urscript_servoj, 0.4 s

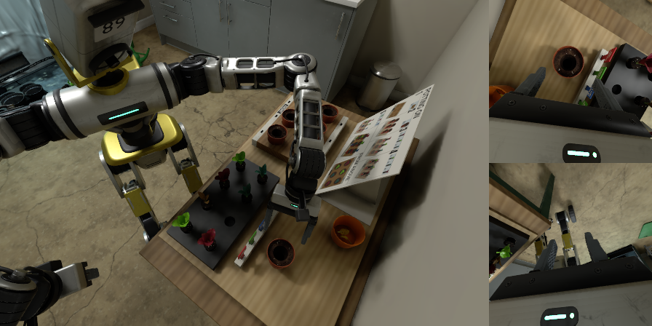R joints 119 42 -123 95 -55 90 46, 403 -220 174, -34 2 -94, -6 -100 0, 54. L joints 102 59 -106 95 -77 60 -17, 519 250 138, 27 -32 -91, -77 -64 1, 90. Torso joints 334. Base. Camera 669 50 748, -52 28 -81, 48 88 0
servoj([2.0750, 0.7304, -2.1441, 1.6546, -0.9560, 1.5709, 0.8073]) # right
rq_move(131) # right
servoj([1.7814, 1.0242, -1.8545, 1.6614, -1.3423, 1.0442, -0.2970]) # left
rq_move(46) # left
set_torso([0.334])
set_base([0.000, 0.000, 0.0000])

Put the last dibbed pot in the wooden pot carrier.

servoj([2.0756, 0.7309, -2.1436, 1.6539, -0.9546, 1.5722, 0.8067]) # right
servoj([1.7295, 0.9336, -1.8624, 1.5846, -1.3712, 0.9825, -0.2592]) # left
set_base([0.000, 0.000, -0.0001])
